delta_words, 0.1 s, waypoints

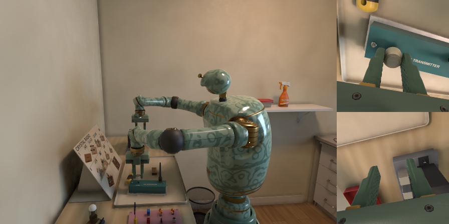R -186 420 1371, 0 100 0, -100 0 -8, 40. L -148 518 959, 0 100 0, 100 0 3, 25. Base. Camera 605, 0 20 98, 100 0 0

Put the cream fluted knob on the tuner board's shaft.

R right 1 tipaway 0 L right 2 down 10 near 2 close 6 B500500500
